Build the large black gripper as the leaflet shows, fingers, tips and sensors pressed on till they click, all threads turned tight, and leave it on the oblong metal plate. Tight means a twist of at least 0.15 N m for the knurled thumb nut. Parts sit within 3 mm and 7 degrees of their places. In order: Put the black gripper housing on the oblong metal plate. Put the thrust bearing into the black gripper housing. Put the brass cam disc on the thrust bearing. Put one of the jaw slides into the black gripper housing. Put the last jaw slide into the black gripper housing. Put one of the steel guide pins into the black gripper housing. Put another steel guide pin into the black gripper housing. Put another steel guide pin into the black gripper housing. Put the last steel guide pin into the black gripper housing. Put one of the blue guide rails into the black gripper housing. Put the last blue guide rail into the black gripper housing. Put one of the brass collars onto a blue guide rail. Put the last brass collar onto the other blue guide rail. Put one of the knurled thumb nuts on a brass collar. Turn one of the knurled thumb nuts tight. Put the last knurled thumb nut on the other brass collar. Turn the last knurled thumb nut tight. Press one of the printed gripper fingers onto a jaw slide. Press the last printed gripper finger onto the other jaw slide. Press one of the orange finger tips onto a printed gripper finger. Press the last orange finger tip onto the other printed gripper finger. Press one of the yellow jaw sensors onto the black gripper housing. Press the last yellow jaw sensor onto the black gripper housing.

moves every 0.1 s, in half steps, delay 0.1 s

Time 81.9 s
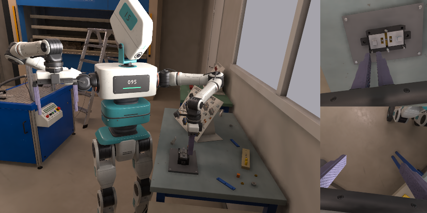C520 R397590472500600500590500543128e337537515 L551649503501600500509500600014e585566569

L618498536e516500577
L625500538
L625500538500500500500
L625500538
L625500538
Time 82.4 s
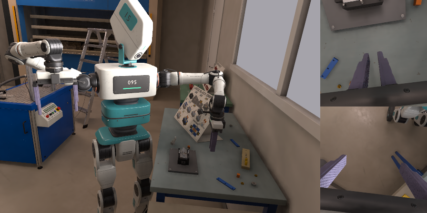C520 R397590472500600500590500543128e337537515 L583648512500600500509500600020e588568588

L625500538
L625504538502500499500e500502513
L625518538e501502494
L623534535
L599546528
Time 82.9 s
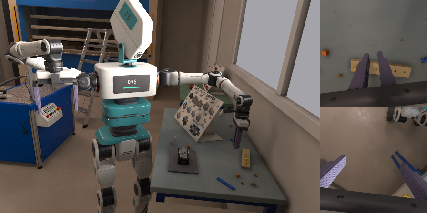C520 R397590472500600500590500543128e337537515 L618651523499600500509500600020e588570589

L569546519
L537528508
hold
L500500497
hold
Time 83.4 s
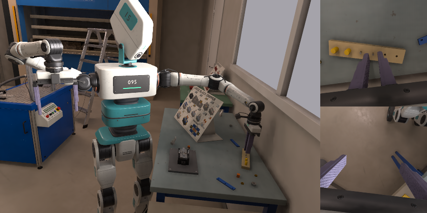C520 R397590472500600500590500543128e337537515 L631658526500600500509500600020e588573586

L500504500
L500512500
L500520500
L500524500
L500524500
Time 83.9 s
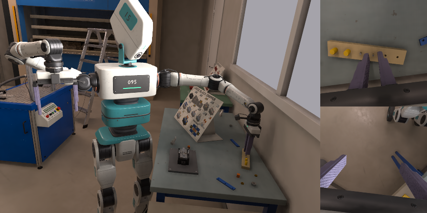C520 R397590472500600500590500543128e337537515 L631662526500600500509500600020e588574585

L500514500
L500504500
hold
L500500500500500500480
hold
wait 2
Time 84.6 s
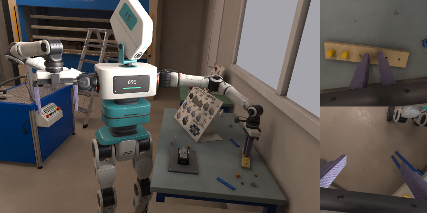C520 R397590472500600500590500543128e337537515 L631664526500600500509500600011e588575585

hold
hold
hold
hold
L500478500
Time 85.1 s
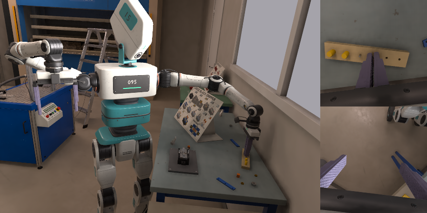C520 R397590472500600500590500543128e337537515 L631663526500600500509500600004e588575585

L494454499
L463432499
L428424496
L398446494
L380478494
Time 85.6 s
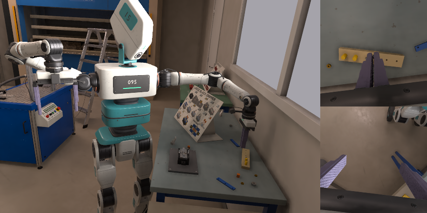C520 R397590472500600500590500543128e337537515 L617648526502600500509500600004e588570595

L370496494e497496528
L369500492e498494517
L369502492e500496503
L370502494e501498492
L367502494e502496480
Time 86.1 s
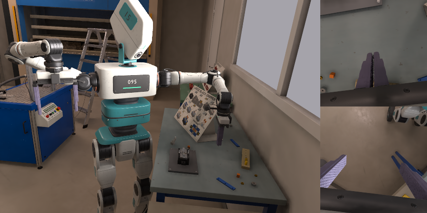C520 R397590472500600500590500543128e337537515 L582647524502600500509500600004e588569598

L367502494e503494469
L369502492e503490452
L369502492e500488436
L371502493e498488427
L383504494e492490419
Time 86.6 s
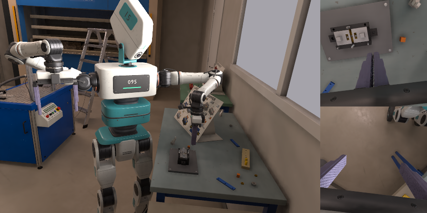C520 R397590472500600500590500543128e337537515 L547647522502600500509500600004e588567583

L418516496e494498441
L456526499e495506465
L483522501
L494512499
L499504498
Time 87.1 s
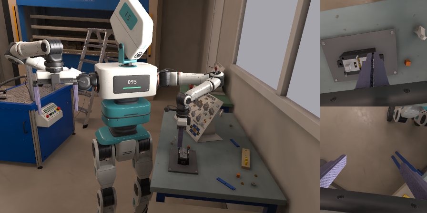C520 R397590472500600500590500543128e337537515 L535652522500600500509500600004e586567574

hold
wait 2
L500504500
L502506499
L502510499
L500512500
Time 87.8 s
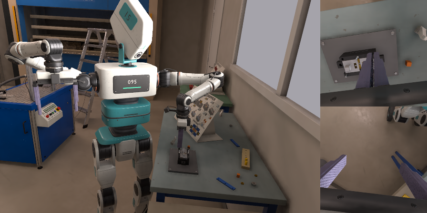C520 R397590472500600500590500543128e337537515 L535653522500600500509500600004e586568573

L500512500
L500510500
L500506500
hold
hold
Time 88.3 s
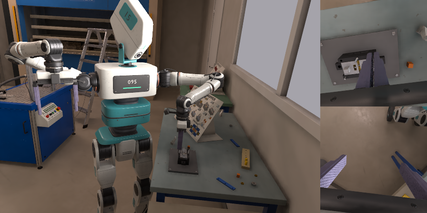C520 R397590472500600500590500543128e337537515 L535655522501600500509500600004e586569573

L500502500500500500510
hold
hold
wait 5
L500480500
L503464500500500500506
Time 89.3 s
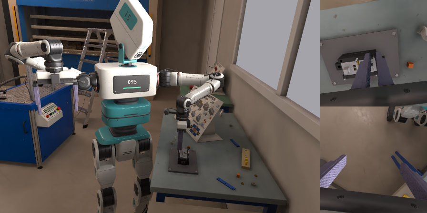C520 R397590472500600500590500543128e337537515 L535655522500600500509499600014e586568573

L523462500498502501500
L548470500500504500500
L582482496500506500500
L610494497500510500500
L621500498500510500500
